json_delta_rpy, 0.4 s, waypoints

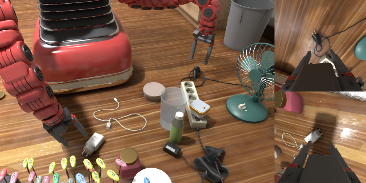R 573 -81 80, -9 28 -96, 8 -96 -28, 62. L 274 534 115, 4 -7 -100, 82 57 -1, 65. Camera 1100 -4 713, -73 20 -65, 26 96 0

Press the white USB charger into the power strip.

{"right": {"position": {"x": 6.4, "y": -48.0, "z": 6.8}, "rotation": {"roll": 1.4, "pitch": -15.0, "yaw": 32.3}}, "left": {"position": {"x": 0.0, "y": 0.1, "z": 0.0}}}
